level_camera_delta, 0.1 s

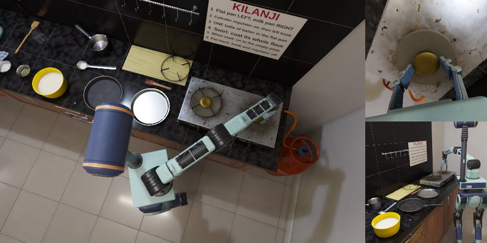R 461 1304 428, 7 100 5, -55 -1 84, 78. Base. Camera 2244, 0 96 29, 100 0 0

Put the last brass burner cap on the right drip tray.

R501502502502500497490 B500500500
